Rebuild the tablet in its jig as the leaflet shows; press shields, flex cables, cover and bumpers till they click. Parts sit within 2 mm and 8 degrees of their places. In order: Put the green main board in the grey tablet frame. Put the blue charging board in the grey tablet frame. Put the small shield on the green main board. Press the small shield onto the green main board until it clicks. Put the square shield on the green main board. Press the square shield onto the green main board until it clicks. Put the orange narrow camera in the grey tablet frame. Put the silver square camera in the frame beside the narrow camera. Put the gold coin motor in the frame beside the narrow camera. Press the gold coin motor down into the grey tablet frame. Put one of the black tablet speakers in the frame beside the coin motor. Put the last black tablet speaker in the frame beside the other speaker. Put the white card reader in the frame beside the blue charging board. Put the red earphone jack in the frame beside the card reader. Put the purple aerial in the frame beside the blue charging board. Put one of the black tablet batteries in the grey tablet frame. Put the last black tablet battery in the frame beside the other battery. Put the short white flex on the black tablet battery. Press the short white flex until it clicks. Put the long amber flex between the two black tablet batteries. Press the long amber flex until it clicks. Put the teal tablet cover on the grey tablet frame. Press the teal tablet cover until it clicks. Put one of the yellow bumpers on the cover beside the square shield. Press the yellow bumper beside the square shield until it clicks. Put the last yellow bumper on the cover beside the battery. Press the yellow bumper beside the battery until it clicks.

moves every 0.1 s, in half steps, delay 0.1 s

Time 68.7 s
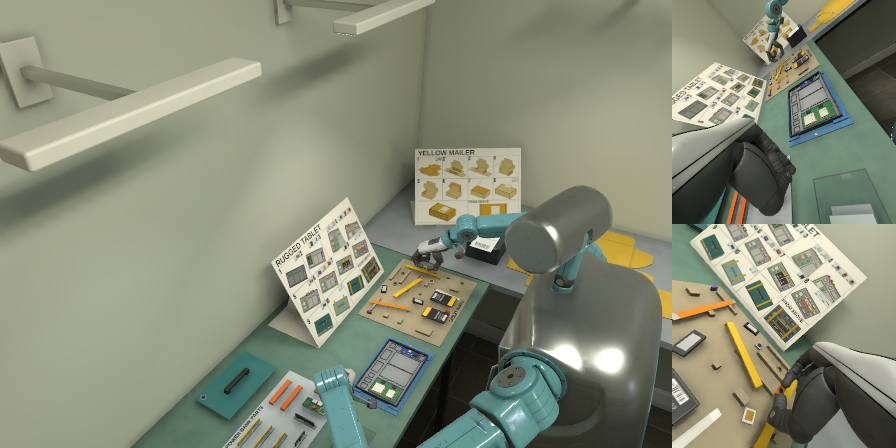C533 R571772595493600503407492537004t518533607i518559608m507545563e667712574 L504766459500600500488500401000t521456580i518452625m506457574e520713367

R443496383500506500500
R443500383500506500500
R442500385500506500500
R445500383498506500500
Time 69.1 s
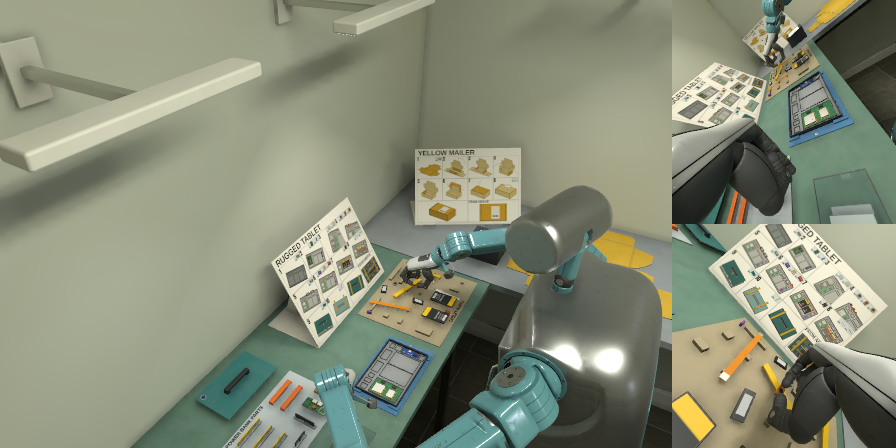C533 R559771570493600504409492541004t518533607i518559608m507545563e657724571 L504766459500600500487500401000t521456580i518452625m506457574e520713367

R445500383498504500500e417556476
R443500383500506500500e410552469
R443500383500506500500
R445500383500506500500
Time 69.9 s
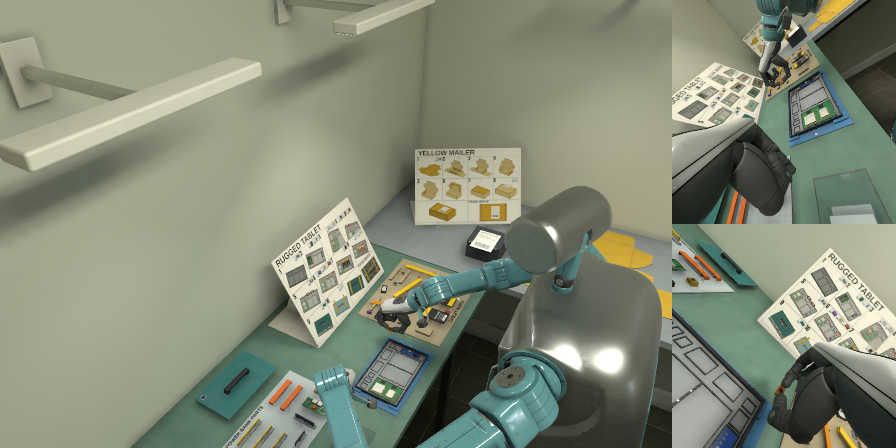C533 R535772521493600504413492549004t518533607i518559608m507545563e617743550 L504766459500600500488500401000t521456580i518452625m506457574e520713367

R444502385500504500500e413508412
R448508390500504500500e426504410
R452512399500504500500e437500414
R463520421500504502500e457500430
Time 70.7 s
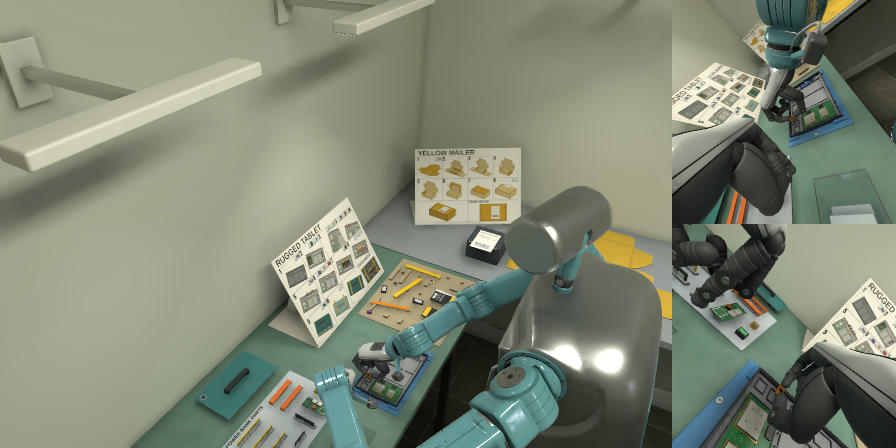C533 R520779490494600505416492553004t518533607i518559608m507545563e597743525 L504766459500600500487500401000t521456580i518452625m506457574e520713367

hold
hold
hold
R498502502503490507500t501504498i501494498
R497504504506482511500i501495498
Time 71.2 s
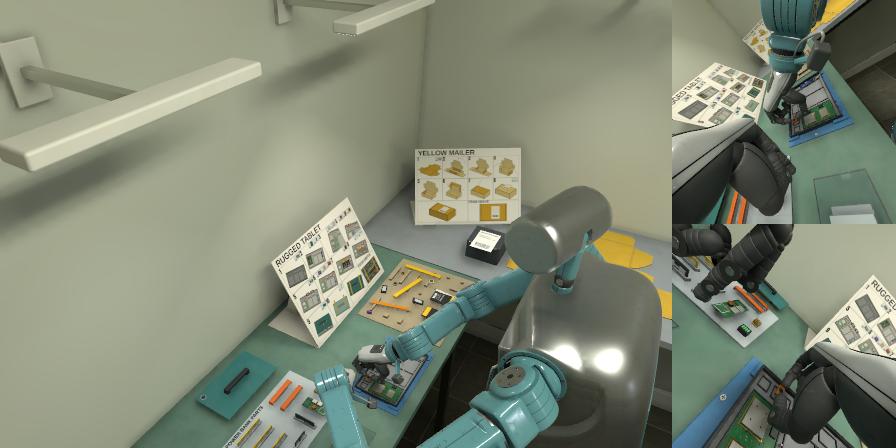C533 R520780490493600505415492553004t518533607i518559608m507545563e598743527 L504766459500600500488500401000t521456580i518452625m506457574e520713367

R499506504506484511500t501503498
R500508500503488507500t500502499i501497499
Rt500501500i500499500
Rt500499500i500501500
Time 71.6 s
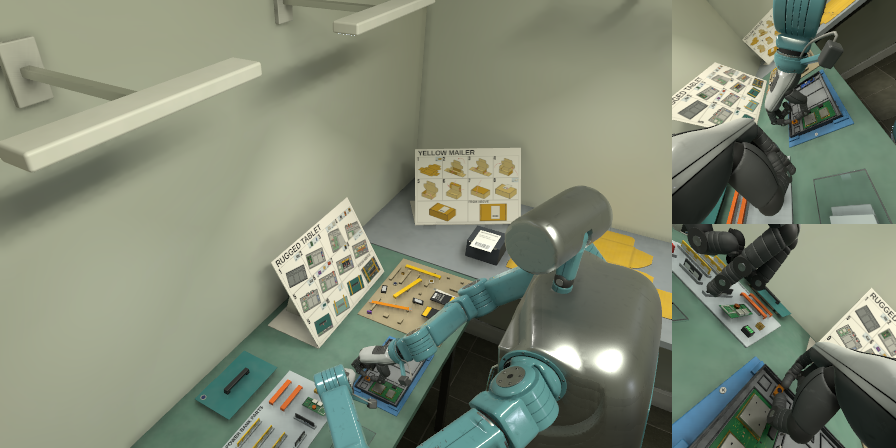C533 R519781491486599507411484543004t518533607i519559608m507545563e600744530 L504766459500600500488500401000t521456580i518452625m506457574e520713367

Rt500498500i500502500
Rt500497500i500503500
Rt499496500i499506500m500499505
Rm500499506
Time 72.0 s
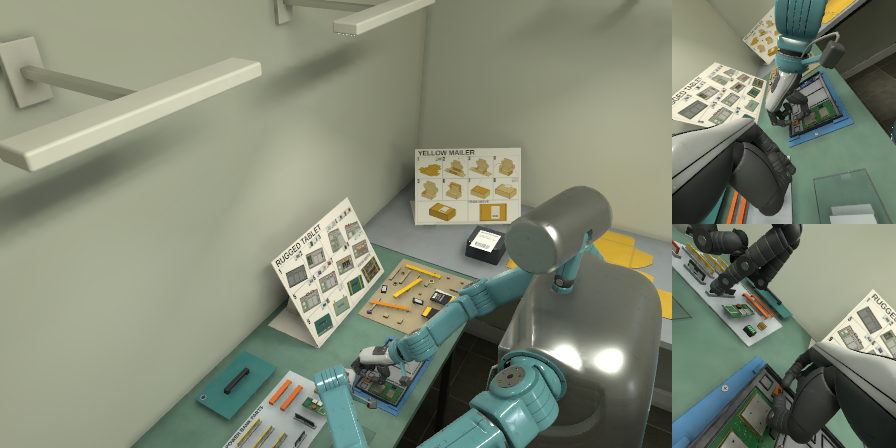C533 R519781491486599507411484543007t518530607i518561608m507545563e600744530 L504766459500600500488500401000t521456580i518452625m506457574e520713367

hold
hold
hold
R501482504t500498500i500502500m500500502 L509506520502500500500
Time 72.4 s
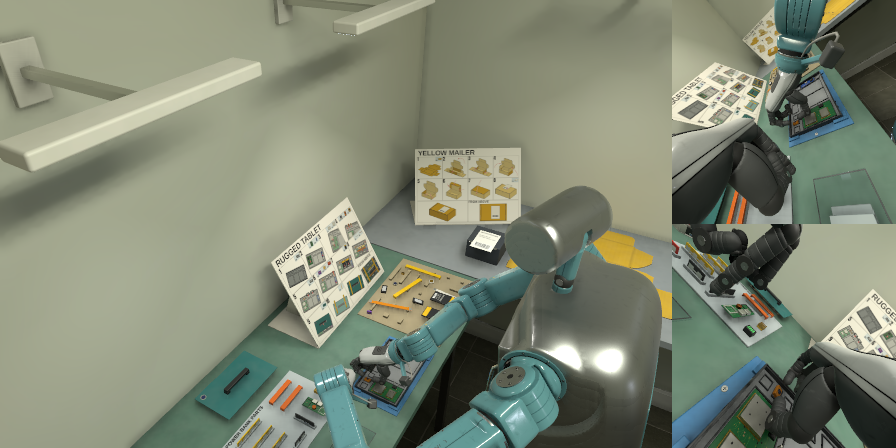C533 R519781491486599507411484543011t517528606i517565608m507544569e600744530 L504766459500600500488500401000t521456580i518452625m506457574e520713367

R506464515500502500500t500499500i500500499m500500503 L520510540506500499500e492510521
R513462545500514500500t500501500m500500503 L529516556525502496500
R522474575500528500500m499500503e516494537 L532518562548502494500
R530484598500536500500m499500503 L537524567562502490500
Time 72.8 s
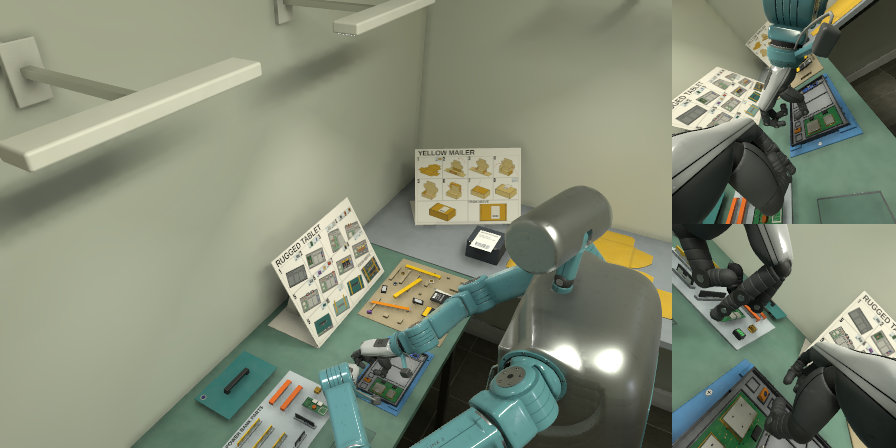C533 R521775497486599508414484549012t517528607i517566607m507544571e601742534 L509768468502599512487512402000t521456580i518452625m506457574e520717369

R534490613498542498500 L537524569568500491500
R536496622498546498500 L532526562566498493500
R538500622498550498500e532498538 L526526551556498493500
R537500620498552498500e529494535 L516524537535498498500
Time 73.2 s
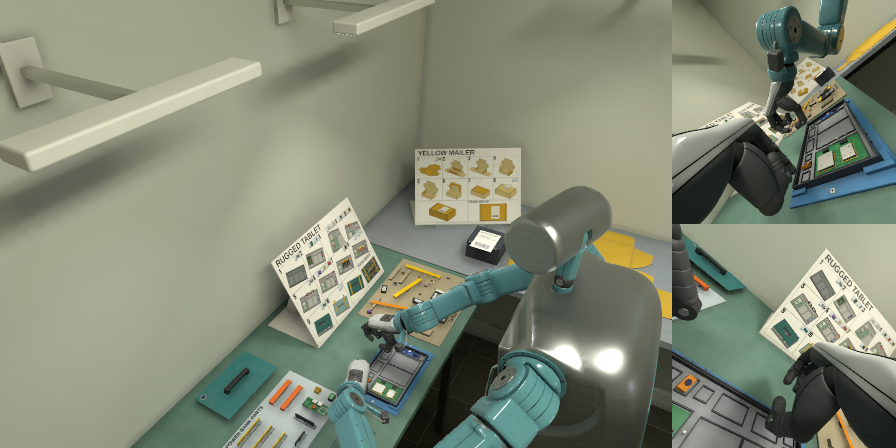C533 R529773521490599510433486573011t517529607i517565607m506544574e609742543 L516773483508583555489556418000t521456580i518452625m506457574e531736371

R536500622498554498500e524494528 L512520526
R536500622498556498500e522494524 L506516513504500501500
R536500622500556498500e518492523 L504512503
R537500620500556500500e514490523 L500506500
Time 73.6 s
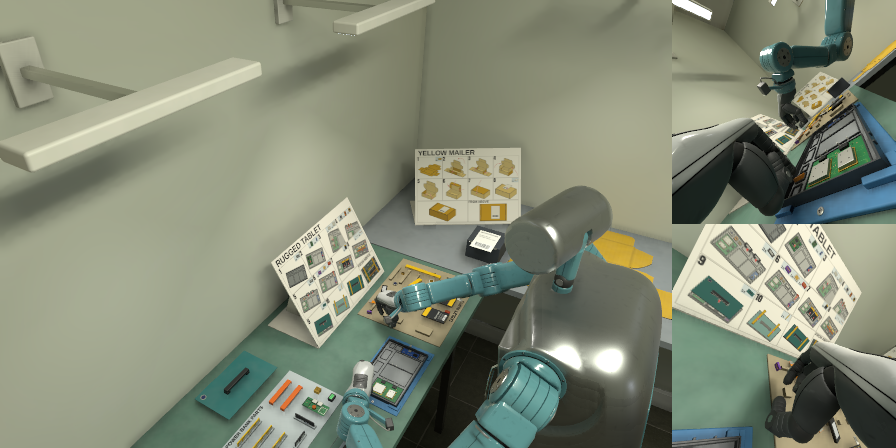C533 R537773547495599511466488593011t517529607i517565607m506544574e614741549 L518777488509576564490565424000t521456580i518452625m506457574e535743374

R537500620498554500500 L500506500
R536502622498552500500 L502504502
R533502617498550500500
R531506605500548500500 L502502502
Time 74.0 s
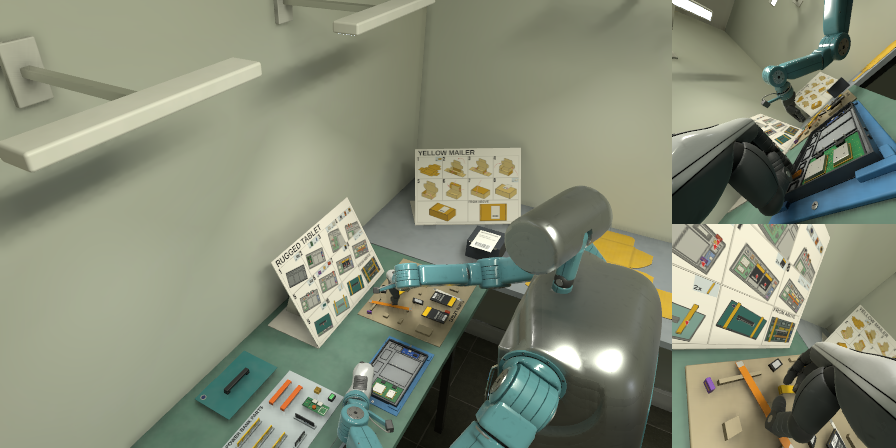C533 R545773572500600510505490599011t517529607i517565607m506544574e615738553 L519777488509576564490565424000t521456580i518452625m506457574e535743375

R527510590500544500500 L502502502
R521514568500540500500 L502502502
R514518549500534502500 L502502502
R506512525500520502500 L502502502
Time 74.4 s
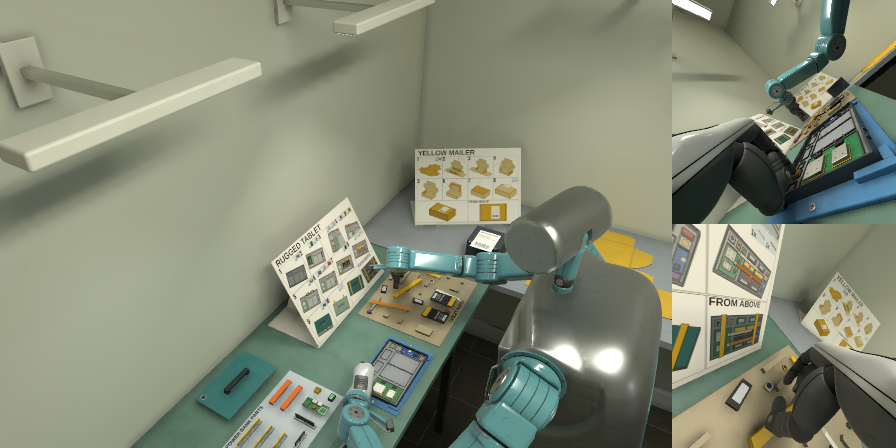C533 R550776589503600508535491593011t517529607i517566607m506544574e612736553 L519778488509576564490565424000t521456580i518452625m506457574e536743375

R501504506500506500500 L504500503
R500500500 L504492503498500500500
Re501496506 L502482502492500501500
L499478504477502502500
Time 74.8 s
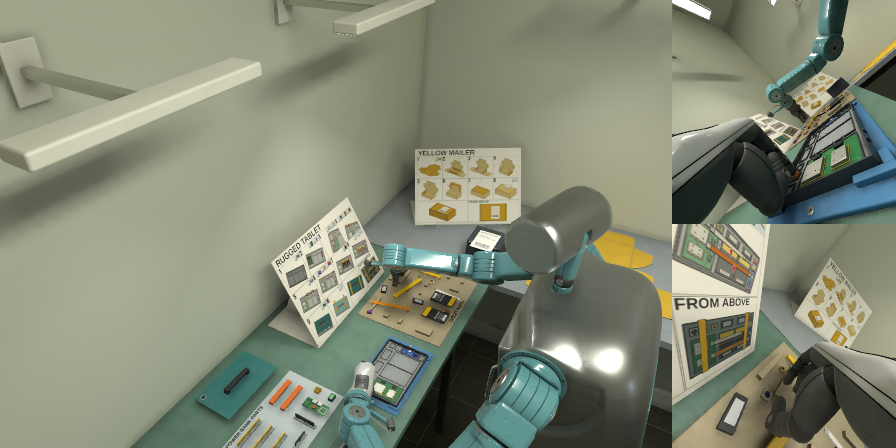C533 R551777591503600508540492591011t517529607i517565607m506544574e611735553 L520777489509577563490564423000t521456580i518452625m506457574e533741375

L501478506465502504500
L499478504458500507500e416390526
L498480502454500506500e437410536
L496480501459498503500e462444534
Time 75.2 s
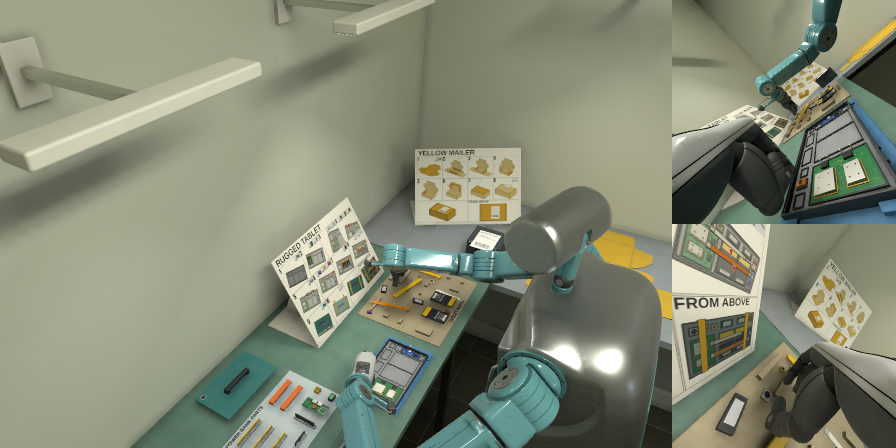C533 R551777592503600508540491591011t517529607i517566607m506544574e611735554 L520773489506591542487542410000t521456580i518452625m506457574e518722379

L494478499473498502500
L496480497488498502500
L498488498
hold
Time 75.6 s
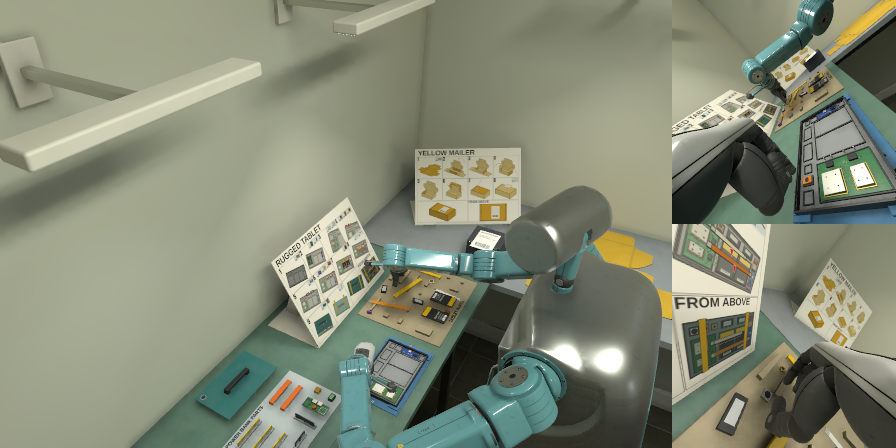C533 R551777591503600508540491591011t517529607i517566607m506544574e611735554 L519769488503597526488526404000t521456580i518452625m506457574e515717382

hold
hold
R493512503
R487522506
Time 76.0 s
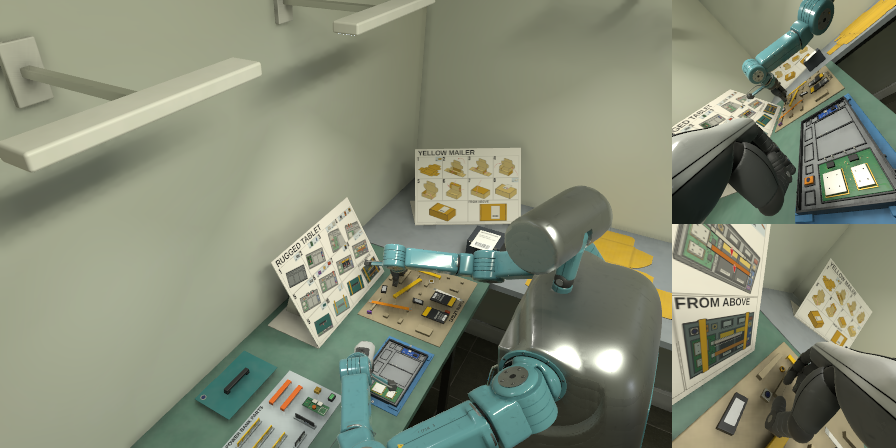C533 R550778592503600508540492591011t517529607i517566607m506544574e611735553 L519769488503597526488526404000t521456580i518452625m506457574e515717382

R487526504
R494524501
R500516500
hold
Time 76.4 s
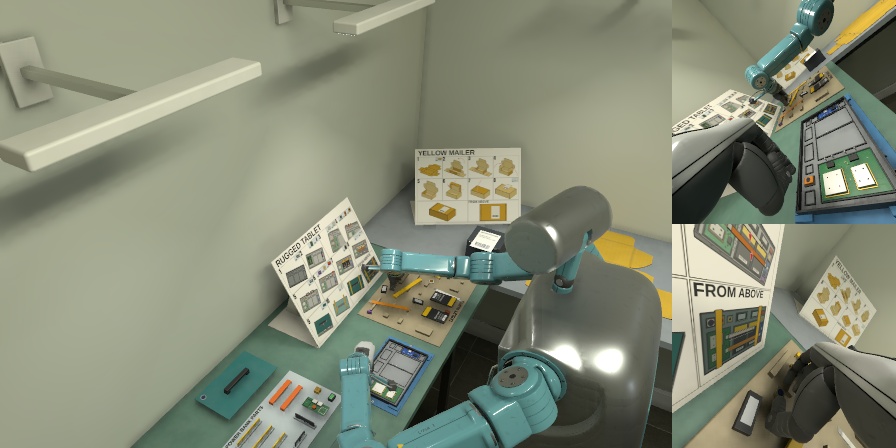C533 R549783592503600508540492591011t517529607i517565607m506544574e609735551 L519769488503597526488526404000t521456580i518452625m506457574e515718382

hold
Rt500502500i500498501
R500500500500500498500t500504500i500495501
Rt500504500
Rt500503500i501494500
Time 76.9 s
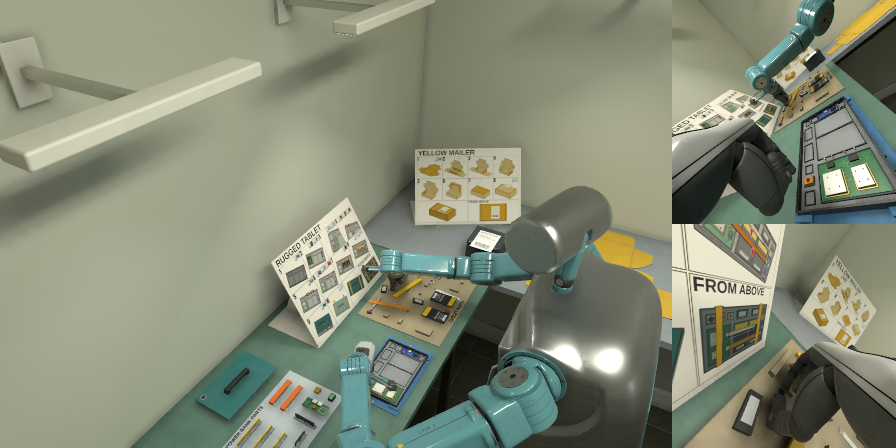C533 R549783592504600508540491591006t517532607i518562609m506544574e609735551 L519769488503596526488526404000t521456580i518452625m506457574e515718382

Ri501494499
Rt500502499i501494499
Rt500502500i500494500
Rt500499499i500499499
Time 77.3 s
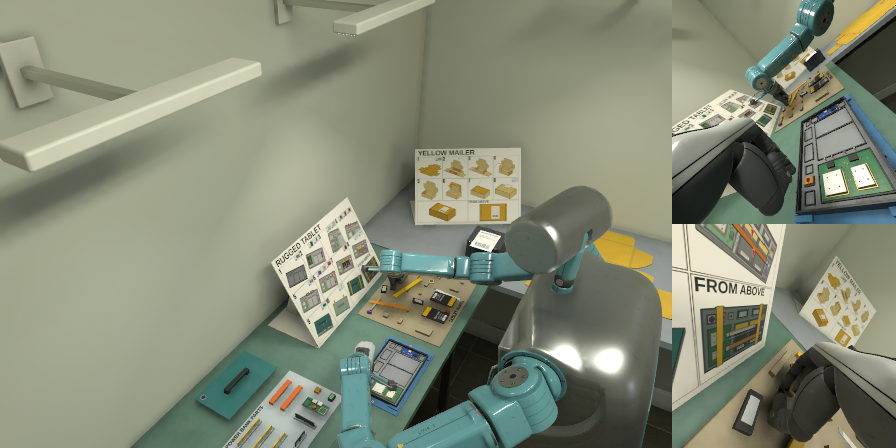C533 R549783592504600508540491591003t517533607i518558609m506544574e609735551 L519769488503596526488526404000t521456580i518452625m506457574e515718382

Rt501502498i501497497m500500499
Rt501504497i501495496m500500497
Rt501505497
Rt500505497i501494497m500500497
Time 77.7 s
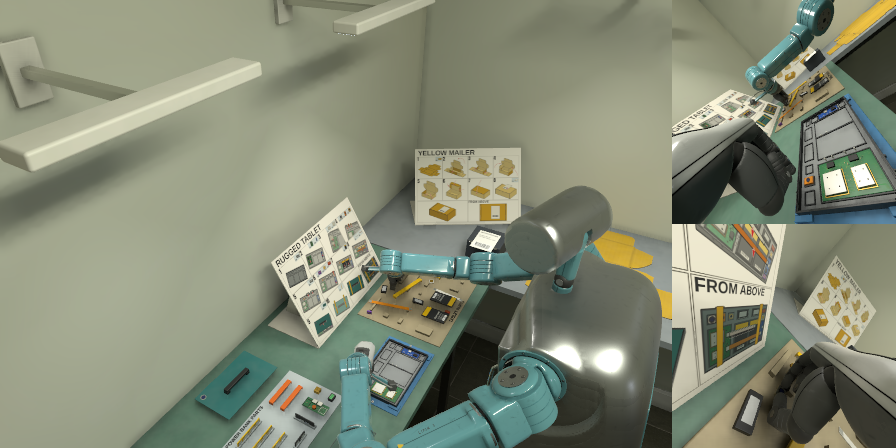C533 R549783592504600508540491591002t518533606i518558608m506544571e609735551 L519769488503596526488526404000t521456580i518452625m506457574e515718382

Rm500500497
Rm500500497
Ri501493497m500500497
hold
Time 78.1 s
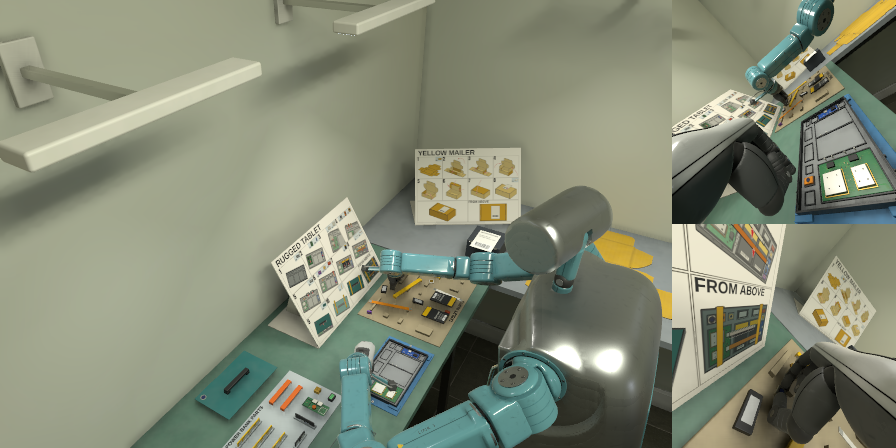C533 R549783592504600508540491591002t518533606i519558608m506544568e609735551 L519769488503596526488526404000t521456580i518452625m506457574e515718382

R500490500m500500497 L498494498
R498474498 L495484491
R493462479500492500500m500500497 L488482476496500499500
R485462447500480500500 L477488454488500500500
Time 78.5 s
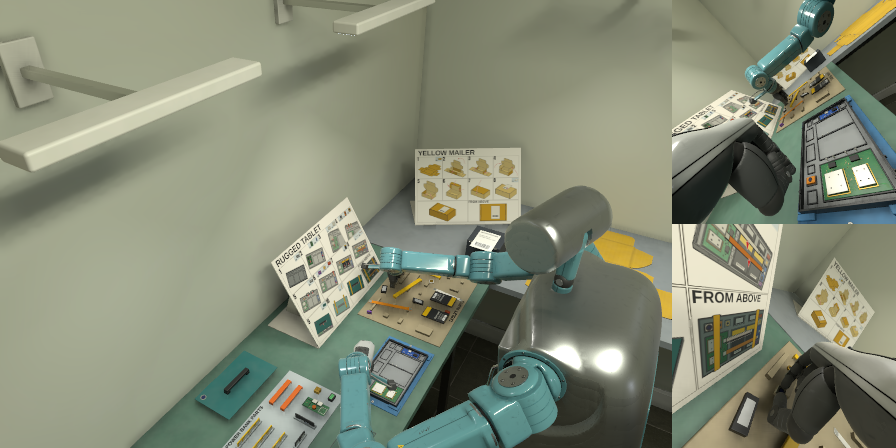C533 R548778591504600508538491592002t518533606i518558608m506544565e609735552 L517767486503597525488525404000t521456580i518452625m506457574e515716380

R476472415500470500500m500501498 L469494434481500503500
R468482391500464500500e500518486 L463498421475500504500
R466492379500460500500e495518479 L461498420473500504500
R464496376500456500500e490518474 L464498427473500502500
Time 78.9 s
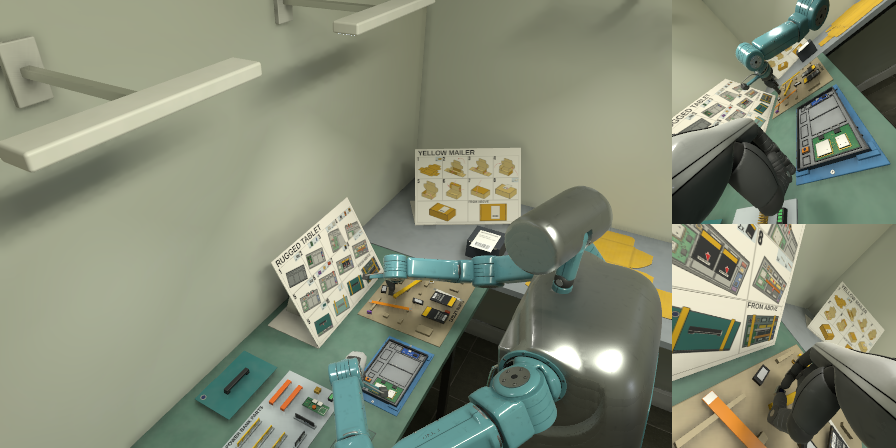C533 R542774570501600509514491599003t518533606i518558608m506545563e610738549 L510766470501600509487509401000t521456580i518452625m506457574e516710372

R462498376500452500500e487516471 L468500440479500503500
R464502374498450500500e485514469 L476502451
R462502374498448500500e481510468 L485500467
R464500376498448500500e479506468 L492500485498500500500
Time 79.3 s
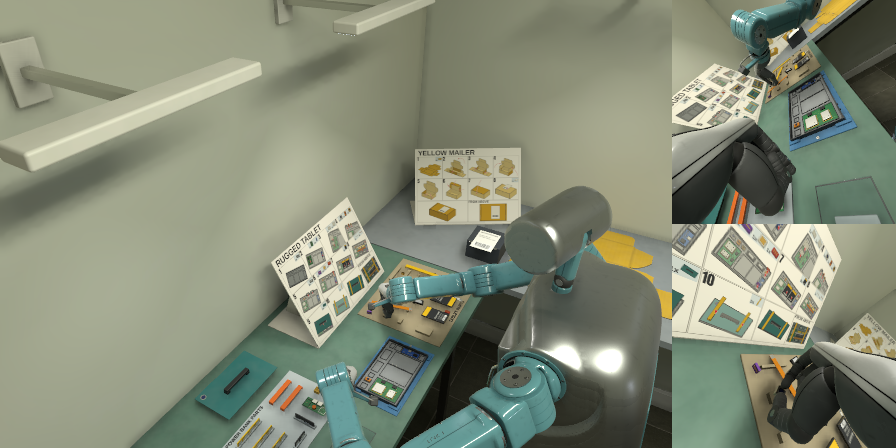C533 R534774543498600509478491597003t518533606i518558608m506545563e607741543 L505766459500600500487500401000t521456580i518452625m506457574e518707367

R464500376500448500500e475504465 L498500498
R462500376500448500500e472502463
R462500376498450500500e470500460 L500500500
R464500376498452500500e469496456
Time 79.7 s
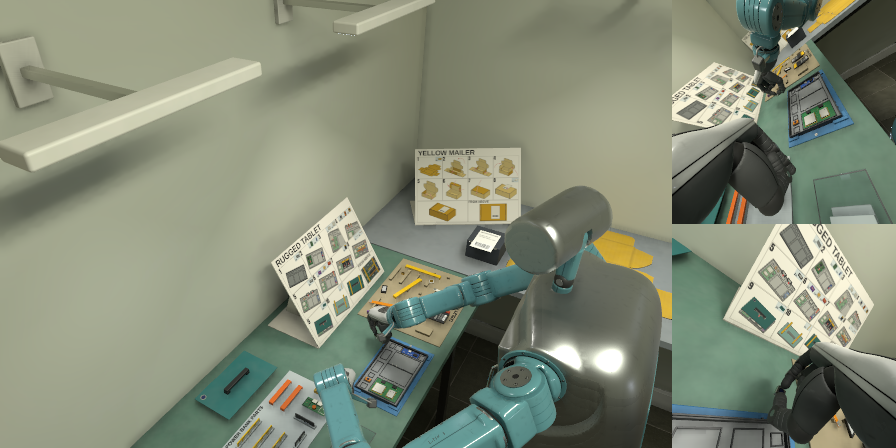C533 R526774517495600508444491582003t518533606i518558608m506545563e601742535 L504766459500600499487500401000t521456580i518452625m506457574e518707367

R466504379500454500500e469496454
R467506385500456500500e469492456
R470508400498462500500e467480470
R475514419498468502500e468468484
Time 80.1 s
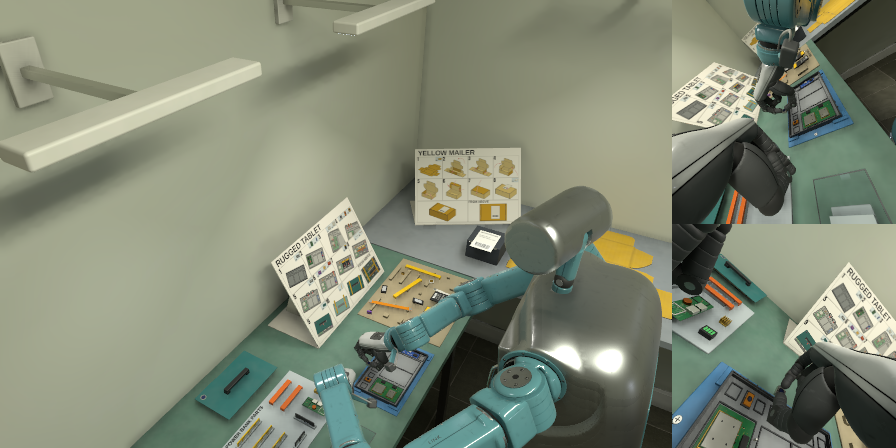C533 R519775493493600506421491561003t518533606i518558608m506545563e594739526 L504766459500600499487500401000t521456580i518452625m506457574e518707367

R485522447498478502500e474470498
R494528477498490500500e485478506
R499524496e493488507
hold
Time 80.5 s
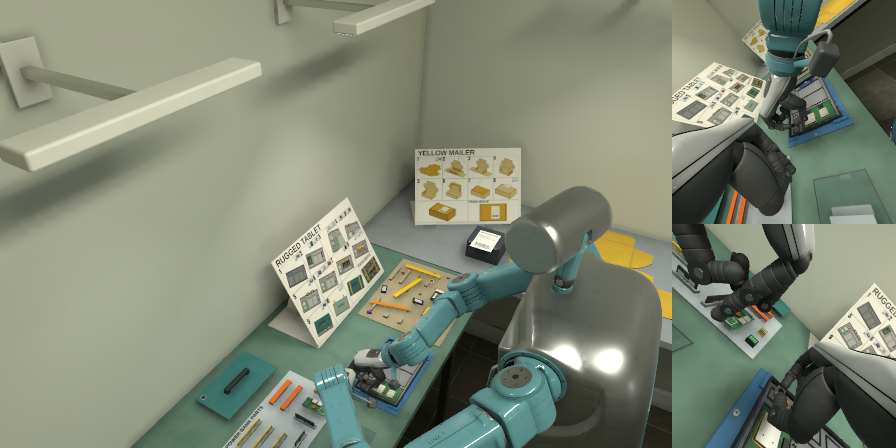C533 R517780486493600505416491553003t518533606i518558609m506545563e590734526 L504766459500600500487500401000t521456580i518452625m506457574e518707367

hold
hold
Rt499504498i502493496
hold
R498502502499498506500t499503498i501494496
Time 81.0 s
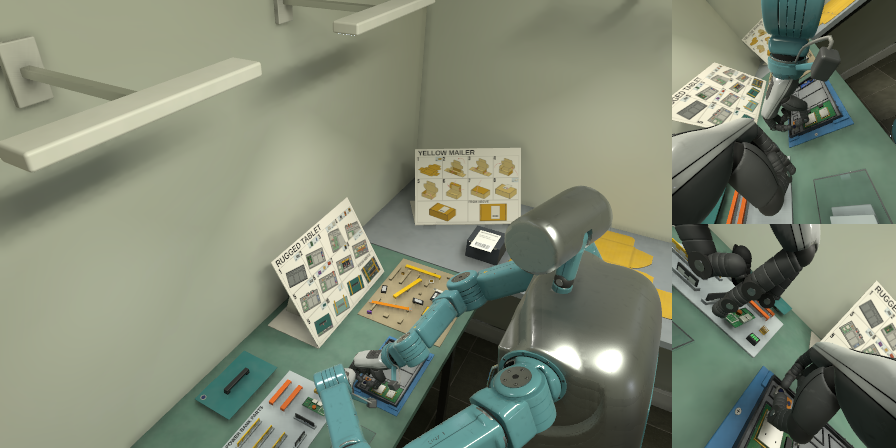C533 R517780486493600505416491553003t518533607i519558609m506545563e590734526 L504766459500600500487500401000t521456580i518452625m506457574e518707367

R498504502496496510500i500495497
R498506502496496510500t500502498
R500506502497498508500t500501499i501496498
R500504500i501499500
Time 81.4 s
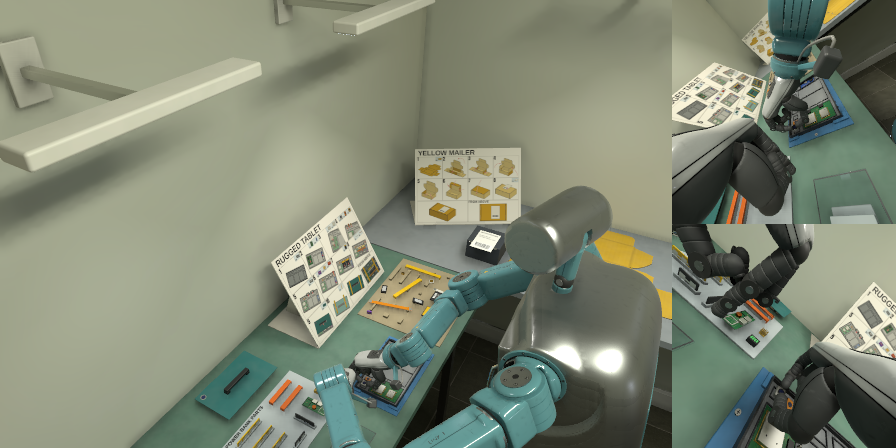C533 R516781486487599503415487551003t517533607i518558608m506545563e592736529 L504766459500600500487500401000t521456580i518452625m506457574e518707367

Rt500499500i500501500
Rt500498500
Rt500497500i500502500
Rt500495500i499507500m500499504
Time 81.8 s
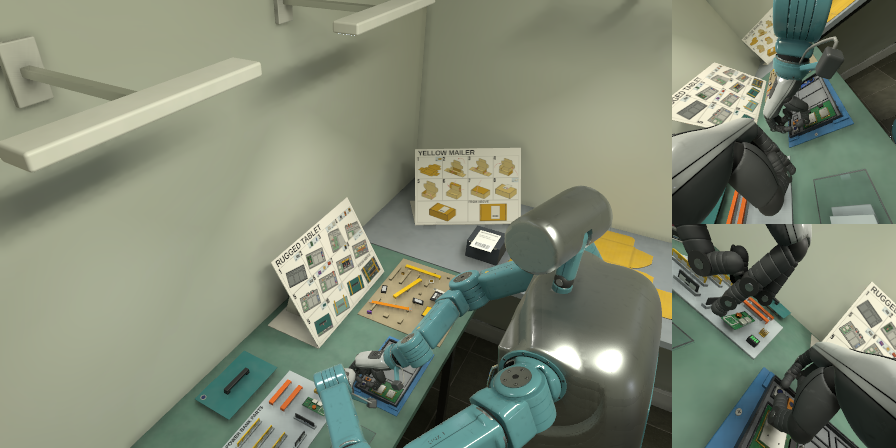C533 R516781486486599502415487551004t517532607i519558608m506545563e592736529 L504766459500600500487500401000t521456580i518452625m506457574e518707367

Rt500498500i499506500m500500506
Rm500500506
Rm500500506
Rm500499505
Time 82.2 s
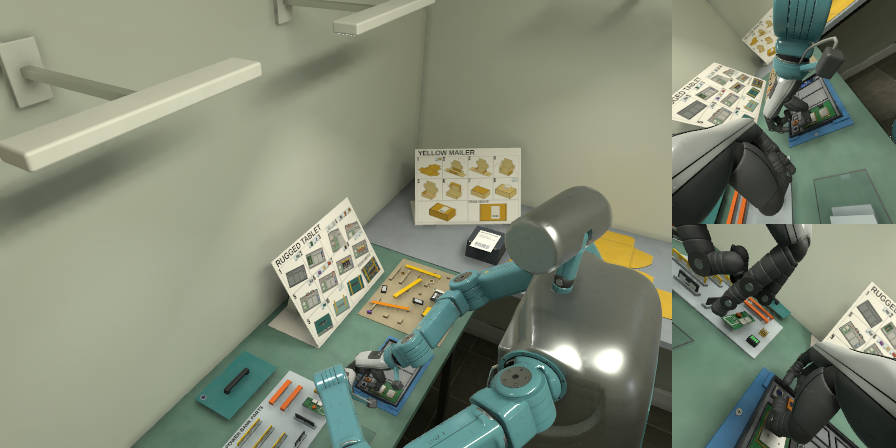C533 R516781486486599502415487551010t517529607i518564608m506544569e592736529 L504766459500600500487500401000t521456580i518452625m506457574e518707367

Rm500500502
Rm500500502
Rm500500502
Rm500500502
R501490504
R504474511
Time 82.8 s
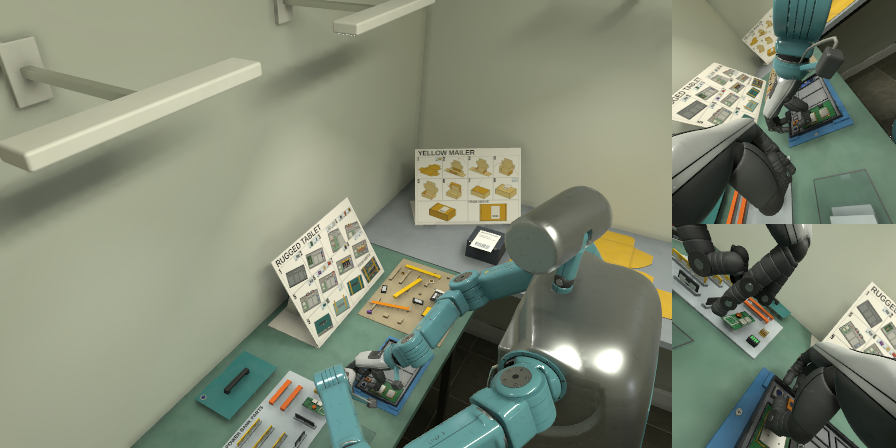C533 R516781486486599502415487551010t517529607i518565608m506544574e592736529 L504766459500600500487500401000t521456580i518452625m506457574e518707367

R512468535500508500500
R525476569500520500500
R534486597502530500500e529498554
R540494614502536500500e537498559
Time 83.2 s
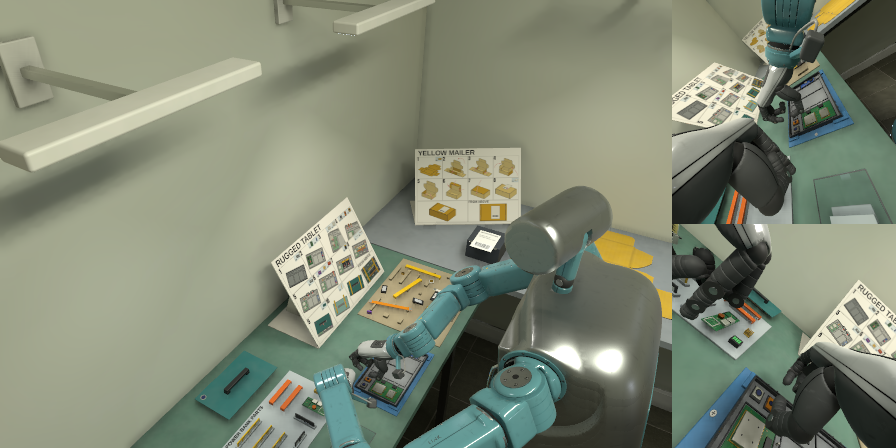C533 R520775496486599503420486559010t517529607i518565608m506544574e596735537 L504766459500600500487500401000t521456580i518452625m506457574e518707367

R542498623502540498500e541498558
R544500625502544498500e544500552
R542500623502546498500e543500544
R542500623502548498500e540498539
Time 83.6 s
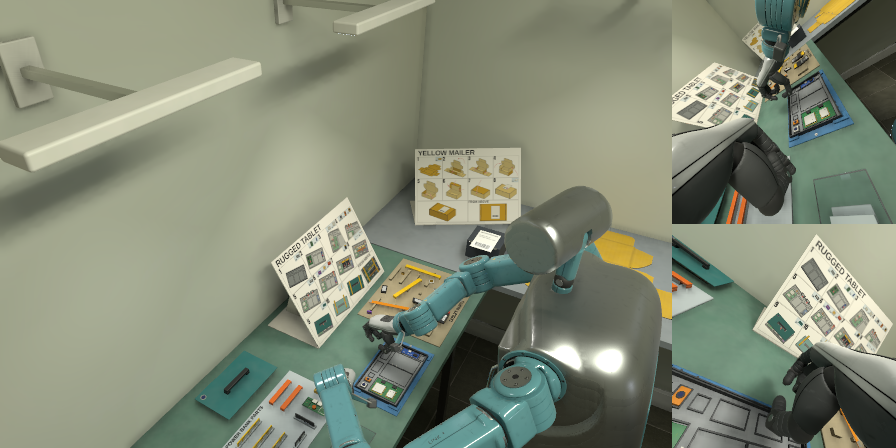C533 R529775522488599509441486580010t517529607i518565608m506544574e605735548 L504766459500600500487500401000t521456580i518452625m506457574e518706367

R542500625502550498500e536496537
R542500625502550498500e533494532
R542500625502550498500e530492527
R542500625503552496500e526490525
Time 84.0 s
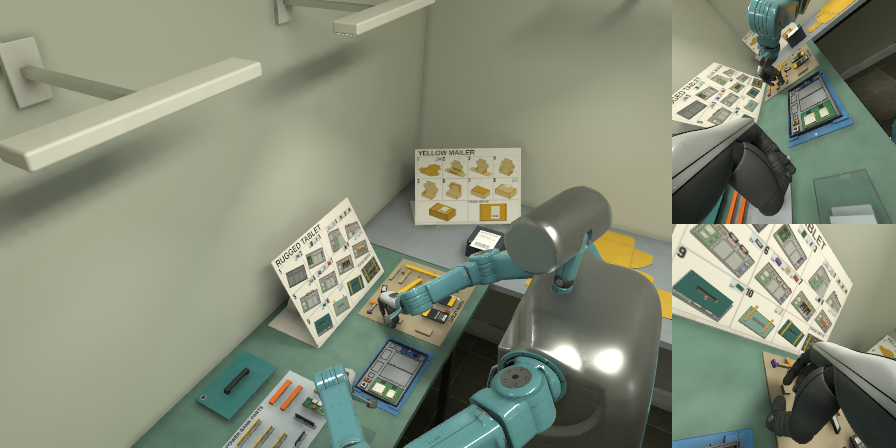C533 R538775548492599513473485595010t517529607i518565608m506544574e613734556 L504766459500600500487500401000t521456580i518452625m506457574e518706367

R544502625503552496500e521490522
R542500625502550498500e519488521
R542500625502548498500e515484519
R542502623502546498500e508482515
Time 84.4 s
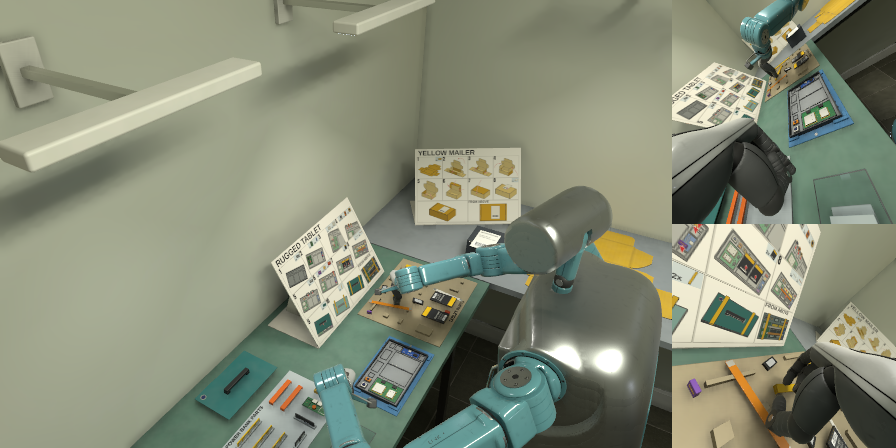C533 R548775575500599515509485598010t517529607i518565608m506544574e617731560 L504766459500600500487500401000t521456580i518452625m506457574e518706367

R539502616502544498500e500482512
R535504605502540498500
R528508586502536498500
R520512564502534498500
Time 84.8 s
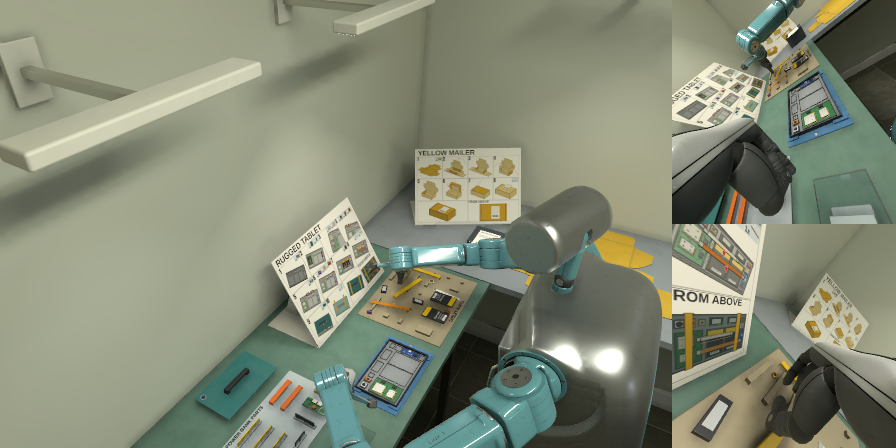C533 R556776598506599515539484591010t517529607i518565608m506544574e615728561 L504766459500600500487500401000t521456580i518452625m506457574e518707367

R512512538500524498500
R505506517
R501500504502502500500
hold
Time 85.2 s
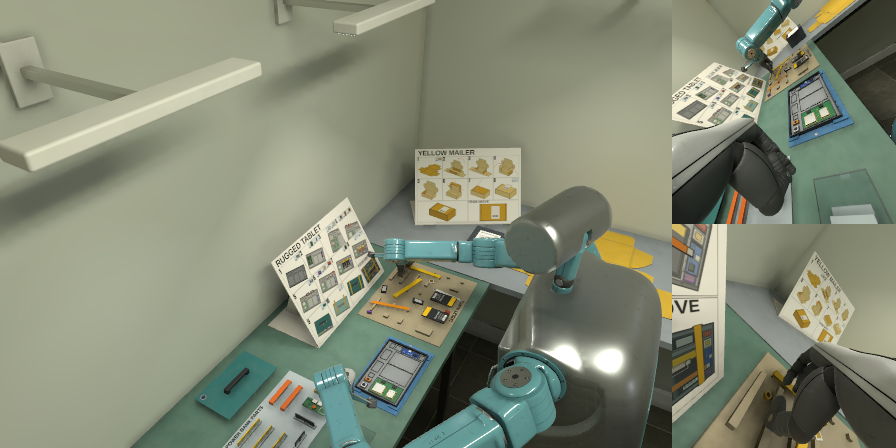C533 R558778606509599514551483584010t517529607i518565608m506544574e612726560 L504766459500600500487500401000t521456580i518452625m506457574e518706367

hold
hold
hold
R493512503
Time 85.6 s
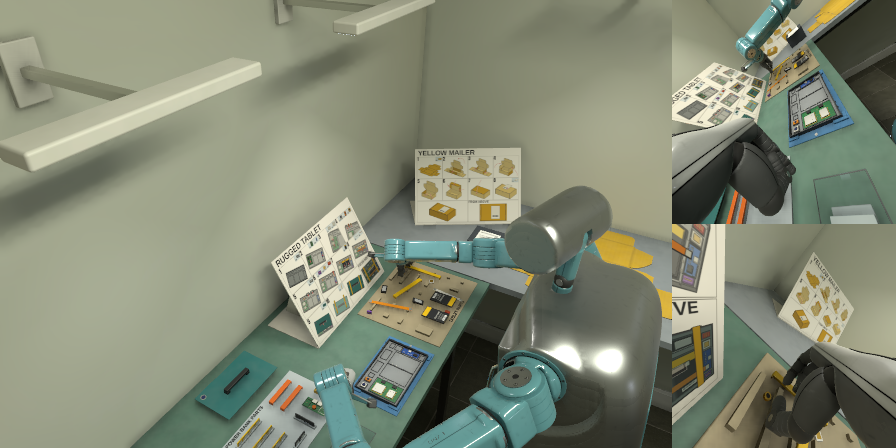C533 R558777606509598515551483584010t517529607i518565608m506544574e612727560 L504766459500600500487500401000t521456580i518452625m506457574e518706367

R489522506
R491526505500502500500
R496522501
R500514500
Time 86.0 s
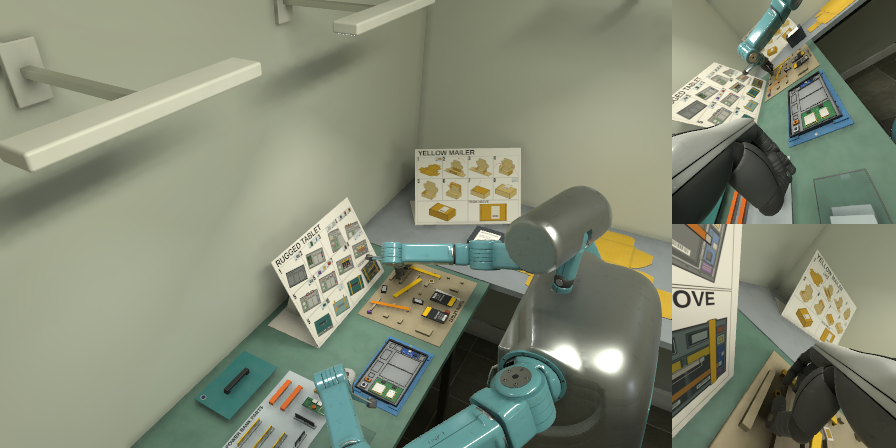C533 R557782606509598515552483584010t517529607i518565608m506544574e609727557 L504766459500600500487500401000t521456580i518452625m506457574e518707367

R500506500
hold
Rt500505500i500494500
hold
Ri501494499
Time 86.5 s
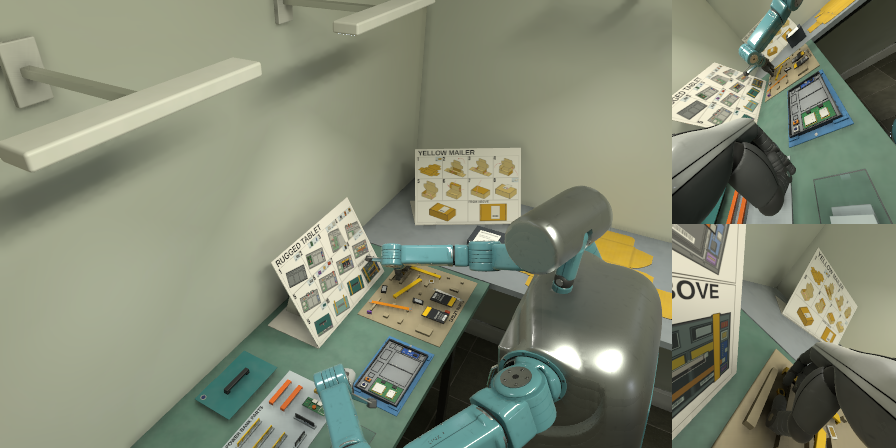C533 R557783606509599515552483584005t518532607i518561609m506544574e608727557 L504766459500600500487500401000t521456580i518452625m506457574e518707367

Ri501494499
Ri501494500
Rt500502500
Rt500498499i500499499
